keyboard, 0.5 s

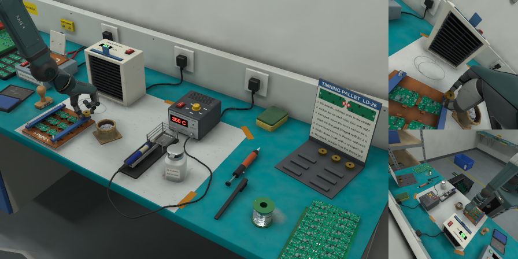R -341 869 1264, 0 100 0, 76 0 65, 13, tips 16 27 125, 15 65 125, 7 45 74. Base. Camera 917, 0 60 80, 100 0 0

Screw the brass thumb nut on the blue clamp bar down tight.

> x7 thumb -18 9 -1 index 18 -9 -1
